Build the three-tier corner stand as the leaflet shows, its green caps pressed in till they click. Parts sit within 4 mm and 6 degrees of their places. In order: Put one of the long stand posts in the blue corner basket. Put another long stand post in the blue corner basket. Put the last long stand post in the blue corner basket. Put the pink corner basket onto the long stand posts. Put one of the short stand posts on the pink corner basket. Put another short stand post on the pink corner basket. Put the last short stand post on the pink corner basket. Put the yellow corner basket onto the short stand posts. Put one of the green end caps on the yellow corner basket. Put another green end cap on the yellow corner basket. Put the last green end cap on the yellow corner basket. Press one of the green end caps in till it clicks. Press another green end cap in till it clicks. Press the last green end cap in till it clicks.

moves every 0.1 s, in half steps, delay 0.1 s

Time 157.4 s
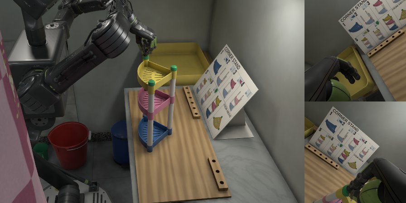C536 R496648537500600500599500511000t514541624i523547625m506550625r490541560l479540554e471597456 L481668607500600500401500489035t515478624i523429625m507429625r490460566l479461560e396644644

R497536497t502516494i499497498m500494497
R498538496t503523490i498494496m500491495r499500499l500500499
R498538496t504524490i498495497r499501498l500500498
Rt504519493i498495498m499495498
Rt503514495i499497499m499498499
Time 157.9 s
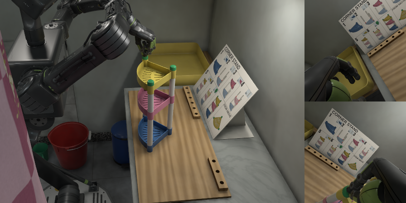C536 R495649537502600501599498511000t513540624i523544623m507548623r490541560l478540554e472598456 L480668607500600500401500489035t515478624i523429625m507429625r490460566l479461560e396644644

Rt503509498i500499500m499500501r500500501l501500501
R501522496r500499502l501500502
R501500496r500500502
R504476487t502505498i501503501m501503500r500500502l500500502
R508452474t501491500i502514503m501514501r500500502e485482481
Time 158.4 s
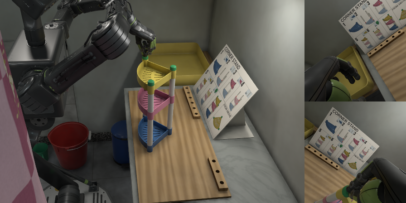C536 R496649537501600500599499511000t514541625i524546624m506549625r490542561l479540555e472598456 L481668607500600500401500489035t515478624i523429625m507429625r490460566l479461560e396644644

R513446446t501479500i501527502m501526502r500500502l500499503
R519462419t501475500i501527501m500520500r500500502l501499503
R527474399t500482500i499520498m500516499r500500502
R531480397i499511498
R531482400r500499501l500500501e483516418
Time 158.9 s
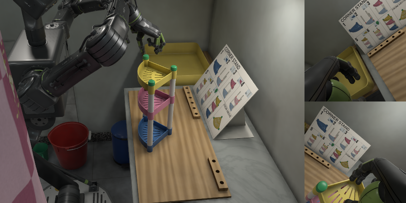C536 R501639521500600500599500511042t515518624i525574626m507575625r490542564l479539559e469597441 L481668607500600500401500489035t515478624i523429625m507429625r490460566l479461560e396644644

R528482406r500499501e479514423
R523482420e483516437
R518484437r500499501e487514455
R510492460
hold
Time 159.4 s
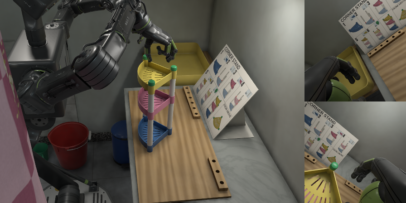C536 R509635498500600500599500511050t515514625i524579625m507580625r490540566l479539560e465601422 L481668607500600500401500489035t515478624i523429625m507429625r490460566l479461560e396644644

R498498496
R499498499
hold
hold
hold
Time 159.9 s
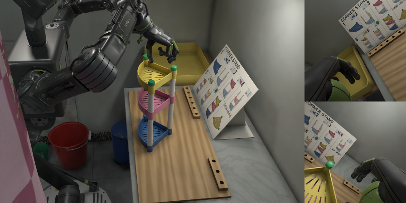C536 R509634497500600499599500511050t515514625i524579625m507580625r490540566l479539560e465602421 L481668607500600500401500489035t515478624i523429625m507429625r490460566l479461560e396644644

hold
hold
hold
hold
hold
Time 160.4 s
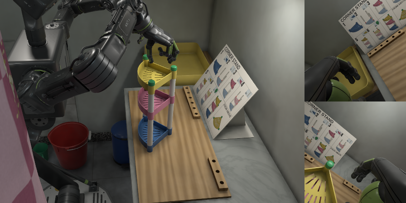C536 R509634497500600499599500511050t515514625i524579625m507580625r490540566l479539560e465602421 L481668607500600500401500489035t515478624i523429625m507429625r490460566l479461560e396644644

hold
hold
hold
hold
hold
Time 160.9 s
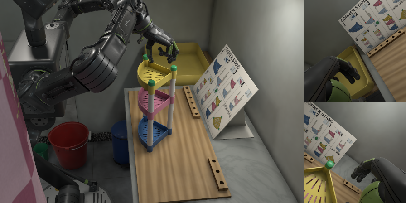C536 R509634497500600499599500511050t515514625i524579625m507580625r490540566l479539560e465602421 L481668607500600500401500489035t515478624i523429625m507429625r490460566l479461560e396644644

done
